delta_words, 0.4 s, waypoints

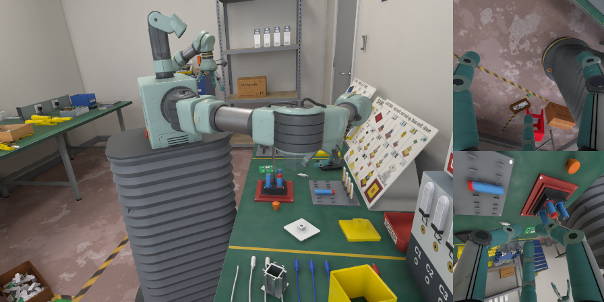R 249 387 833, -31 83 47, -85 -46 25, 25, tips 0 -21 147, 18 10 146, -18 11 147. L -102 217 1493, 0 100 0, 76 0 -66, 142, tips 0 82 147, 71 -41 147, -71 -41 147. Base. Camera 532, -3 37 93, 100 8 0

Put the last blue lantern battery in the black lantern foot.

R right 62 down 9 away 6 tipnear 23 cw 20 tipleft 18 close 1t500501499i499500500m501500500 L right 0 B500500500
